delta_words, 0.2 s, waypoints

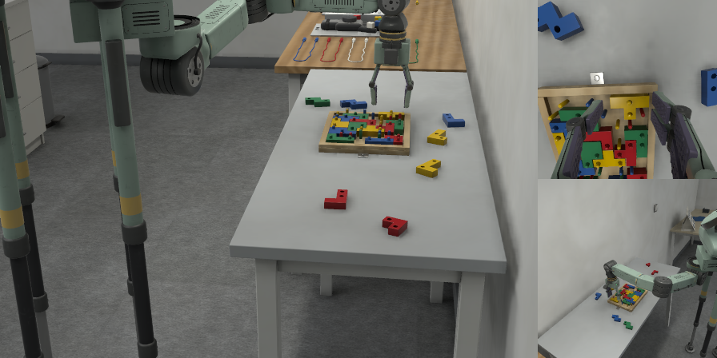R 290 599 1920, 0 100 0, 98 0 -21, 68. Base. Camera 662, -1 39 92, 100 2 0

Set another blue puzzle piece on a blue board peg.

R left 13 up 8 away 24 cw 12 close 11 B500500500
